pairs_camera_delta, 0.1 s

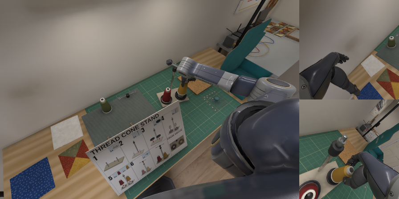R 220 -106 796, 0 58 81, 60 -65 47, 34, tips 14 21 124, 24 70 126, 5 70 125, -10 43 56, -22 42 51. L -509 84 388, 0 58 81, 39 75 -54, 96, tips 15 12 123, 21 -106 124, 4 -106 125, -13 -107 122, -28 -104 102. Base. Head -23 54. Camera 735, 0 -58 -81

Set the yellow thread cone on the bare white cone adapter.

R: position x=+0 y=+14 z=+20 rotation rx=+0.1 ry=+0.0 rz=+0.0 grip=-15 thumb thumb_x=+2 thumb_y=+21 thumb_z=-5 index index_x=-1 index_y=-11 index_z=-3 middle middle_x=+0 middle_y=-9 middle_z=-3 ring ring_x=+0 ring_y=+0 ring_z=+0 little little_x=+0 little_y=+0 little_z=+0 | L: position x=+0 y=+0 z=+0 | base forward=+0 left=+0 turn_left=+0.0 | head pan=+0.1 tilt=-0.1
